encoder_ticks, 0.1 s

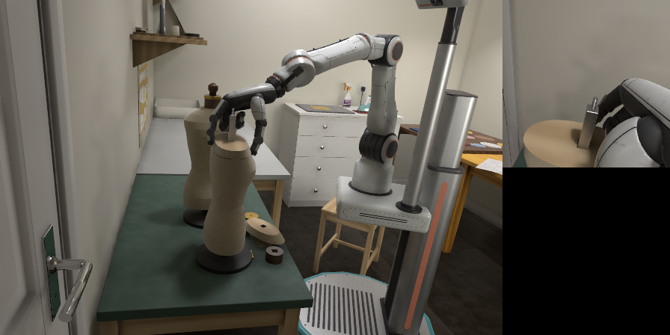R joints -50 6 99 -31 29 54, 509 532 350, 6 45 -89, 96 21 17, 64, tips 22 8 177, 22 123 178, 9 64 89, -14 61 79, -31 59 72. Torso joints 445. Base. Camera 280 1464 608, 17 -93 -32, -97 -21 8
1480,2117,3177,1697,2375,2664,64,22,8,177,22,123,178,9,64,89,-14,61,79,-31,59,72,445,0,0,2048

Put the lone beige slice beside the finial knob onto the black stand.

1484,2115,3185,1714,2358,2656,64,22,7,177,22,124,178,9,63,89,-14,62,79,-30,59,73,445,0,0,2048
